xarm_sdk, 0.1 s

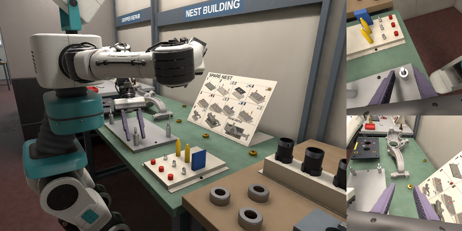R 467 -131 224, 26 76 -60, 95 -32 0, 50. L 234 -159 36, -11 -60 -79, -98 18 0, 50. Base. Camera -98 -931 384, 53 79 -30, 83 -55 0
right.set_servo_cartesian([466.5, -130.8, 223.6, 179.8, -53.1, 71.3])
right.set_gripper_position(330)
left.set_servo_cartesian([234.2, -159.5, 35.6, -179.9, -37.5, -100.3])
left.set_gripper_position(334)
base.move(0.0, 0.0, 0.0)

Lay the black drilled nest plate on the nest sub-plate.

right.set_servo_cartesian([466.3, -130.8, 223.6, 179.8, -53.1, 71.3])
left.set_servo_cartesian([237.2, -146.0, 56.7, -180.2, -36.9, -100.1])
left.set_gripper_position(600)
base.move(-0.2, 0.0, 0.0)
